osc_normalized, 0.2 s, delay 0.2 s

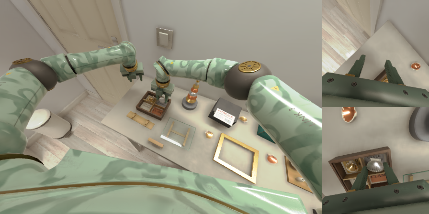R 494 72 57, -3 1 -100, -26 -97 0, 41. L 579 246 104, 29 9 -95, 29 -96 0, 52. Base. Camera 122 13 552, 54 10 -84, 18 -98 0

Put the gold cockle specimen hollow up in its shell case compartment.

[-0.003, 0.000, -0.094, 0.000, -0.001, -0.007, 0.30, 0.003, 0.000, -0.002, 0.000, 0.000, 0.000, 0.05, 0.000, 0.000, 0.000]
